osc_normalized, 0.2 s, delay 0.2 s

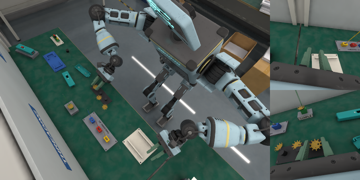R 552 -223 832, 83 0 -55, -1 -100 -1, 36. L 586 310 922, 81 -16 -57, -20 -98 0, 24. Base. Camera 768 334 1702, -38 -37 -85, -75 66 6

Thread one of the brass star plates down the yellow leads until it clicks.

[0.004, 0.023, 0.052, 0.000, 0.000, 0.000, 0.54, 0.000, 0.000, 0.000, 0.000, 0.000, 0.000, 0.57, 0.000, 0.000, 0.000]
